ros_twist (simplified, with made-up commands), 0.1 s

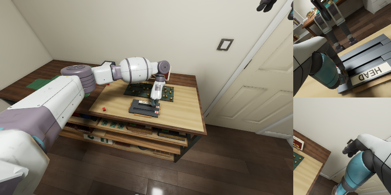R 630 -289 583, 0 0 -100, 100 0 0, 119, tips 21 -14 152, 30 130 154, 6 130 155. L 613 55 61, 0 0 -100, 100 7 0, 3, tips 22 -42 153, 24 -74 155, 9 -56 78. Base. Head 12 47. Camera 153 16 626, 66 14 -74, 20 -98 0

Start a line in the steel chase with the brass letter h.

right_twist: {linear: {x: 0.000, y: 0.000, z: 0.000}, angular: {x: 0.00, y: 0.00, z: 0.00}}
right_gripper: {position: 0.119}
right_thumb: {thumb_x: 0.000, thumb_y: 0.000, thumb_z: 0.000}
right_index: {index_x: 0.000, index_y: 0.000, index_z: 0.000}
right_middle: {middle_x: 0.000, middle_y: 0.000, middle_z: 0.000}
left_twist: {linear: {x: 0.000, y: -0.019, z: -0.018}, angular: {x: 0.00, y: 0.00, z: 0.00}}
left_gripper: {position: 0.000}
left_thumb: {thumb_x: 0.000, thumb_y: 0.000, thumb_z: 0.000}
left_index: {index_x: 0.000, index_y: 0.000, index_z: 0.000}
left_middle: {middle_x: 0.000, middle_y: 0.000, middle_z: 0.000}
cmd_vel: {linear: {x: 0.000, y: 0.000}, angular: {z: 0.00}}
head: {pan: 0.00, tilt: 0.00}
